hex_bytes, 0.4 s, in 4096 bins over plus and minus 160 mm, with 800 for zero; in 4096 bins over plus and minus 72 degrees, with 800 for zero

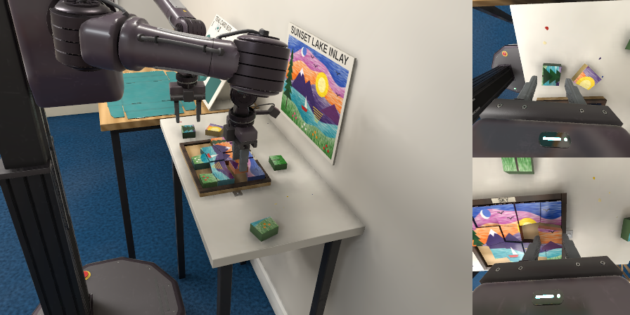R 33 575 900, 0 100 0, 34 0 -94, 43. L -137 582 1172, 0 100 0, 98 0 20, 57. Base. Camera 1445, 2 53 85, 100 -4 0

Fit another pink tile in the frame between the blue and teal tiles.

8008028018007FE811B257F080280A8008008007BD800800800
